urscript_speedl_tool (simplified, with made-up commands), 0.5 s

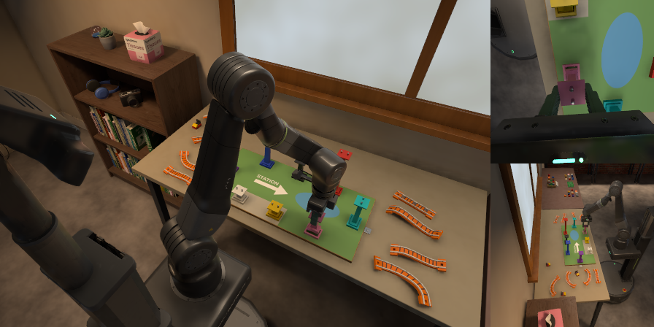R 210 801 579, 0 100 0, 52 0 85, 40. Base. Camera 1706, -2 70 72, 100 2 0

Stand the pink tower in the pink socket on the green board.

speedl(in_tool([-0.001, -0.001, 0.031, 0.00, 0.00, 0.00]), a=5)
rq_move(254)
set_base([0.000, 0.000, 0.000])
